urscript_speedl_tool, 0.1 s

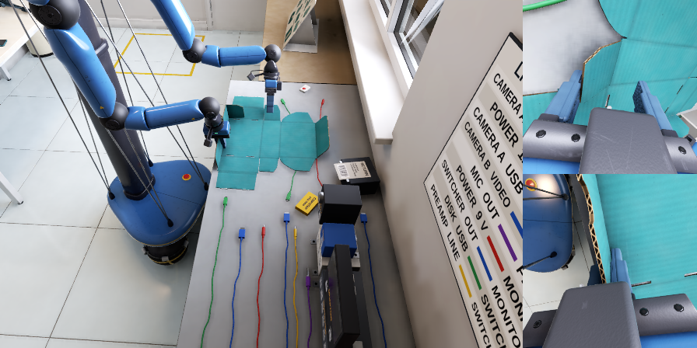R -151 963 998, 11 97 20, 99 -9 -7, 7. L 46 931 1194, -2 90 -44, -4 -44 -90, 68. Base. Camera 1720, 1 75 66, 100 -1 0

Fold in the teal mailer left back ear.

speedl(in_tool([0.000, 0.000, 0.000, 0.00, 0.00, 0.00]), a=5) # right
rq_move(255) # right
speedl(in_tool([-0.003, 0.151, -0.019, 0.38, 0.01, 0.03]), a=5) # left
rq_move(71) # left
set_base([0.000, 0.000, 0.00])
